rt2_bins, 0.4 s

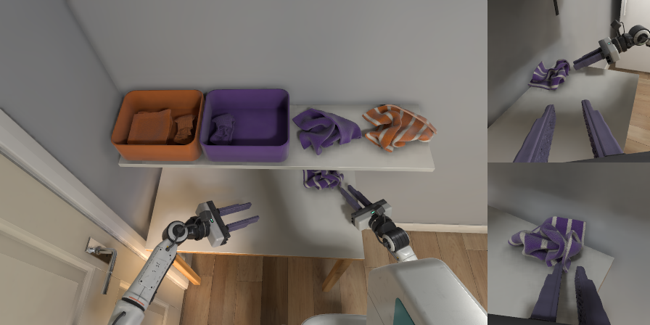R 617 -52 787, 82 43 -38, 46 -89 0, 20. L 458 289 940, 46 -75 -47, -85 -52 0, 40. Base. Camera 61 202 1923, 51 11 -86, 6 -99 -8

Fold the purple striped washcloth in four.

0 130 130 126 129 127 128 216 128 128 128 128 128 128 175 128 128 128
